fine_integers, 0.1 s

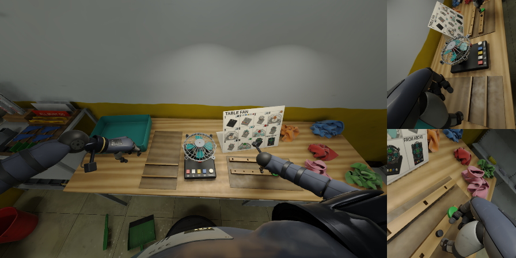R 335 -499 77, 0 0 -100, 1 -100 0, 19, tips 15 23 124, 15 71 126, 7 43 74, -10 40 66, -21 39 59. L 450 200 290, 0 0 -100, -36 93 0, 26, tips 15 -19 125, 15 -75 125, 6 -43 74, -10 -40 66, -22 -39 59. Camera 125 -16 823, 62 -13 -77, -21 -98 0
33510,-49887,7720,-31404,-150,35,1888,1541,2313,12412,1510,7062,12572,666,4340,7407,-967,3996,6593,-2111,3905,5936,44973,19971,29042,-5792,30860,-11,2566,1492,-1853,12458,1494,-7501,12518,636,-4337,7447,-981,-4004,6605,-2154,-3895,5930

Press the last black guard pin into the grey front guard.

33536,-49793,5008,-31403,-153,48,1419,1541,2513,12412,1510,6862,12472,663,4349,7427,-972,3991,6556,-2085,3903,5931,45009,19969,29018,-5795,30863,-10,2551,1498,-1860,12459,1574,-7551,12467,635,-4349,7380,-986,-4004,6613,-2131,-3896,5936
